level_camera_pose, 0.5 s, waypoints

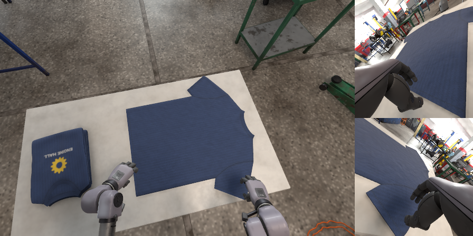R 315 839 -31, 1 100 0, 3 0 100, 40, tips 15 19 124, 23 74 126, 5 74 126, -13 75 122, -34 76 109. L -220 826 24, 0 100 0, -46 0 -89, 40, tips 15 -20 125, 23 -74 126, 5 -74 126, -13 -75 122, -34 -76 109. Base. Camera 915, 0 93 36, 100 0 0
R579710242501600500503500600040t500500500i500500500m500500500r500500500l500500500 L445706256500600500454500411040t500500500i500500500m500500500r500500500l500500500 B500500500

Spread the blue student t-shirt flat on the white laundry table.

R578721239501600500504500600040 L452721243500600500446500416040
